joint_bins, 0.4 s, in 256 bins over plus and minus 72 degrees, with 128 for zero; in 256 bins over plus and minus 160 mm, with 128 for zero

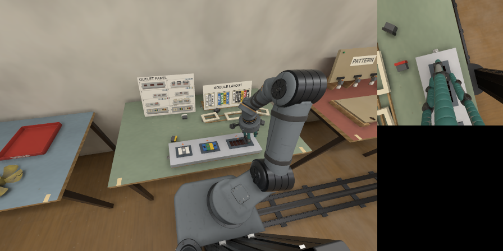R joints 73 -66 21 131 -54 39 82, 379 -295 101, -1 -38 -92, -87 -45 20, 52. Torso joints 753. Base. Camera 15 155 761, 62 -11 -78, -17 -99 0

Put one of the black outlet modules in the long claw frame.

130 131 130 126 126 126 126 93 128 128 128 128
